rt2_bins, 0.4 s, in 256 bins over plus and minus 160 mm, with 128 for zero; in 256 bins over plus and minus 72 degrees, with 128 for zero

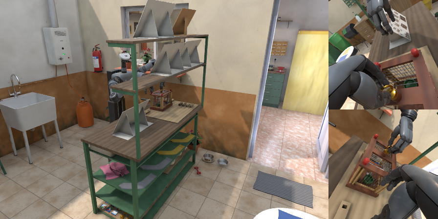R 467 -80 1174, 0 0 -100, 21 98 -1, 70, tips 16 3 124, 28 90 125, 6 90 125, -13 40 66. L 476 170 1164, 0 0 -100, -47 88 0, 11, tips 17 -34 123, 25 -61 124, 6 -62 124, -13 -40 66. Base. Camera 1816 -1952 1857, -49 80 -36, 85 52 0

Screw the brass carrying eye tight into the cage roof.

0 128 128 128 128 128 128 69 128 128 128 128 128 128 128 128 128 128 128 128 128 129 128 128 128 109 237 127 129 129 128 127 128 128 128 128 128 128 128 128 128 128
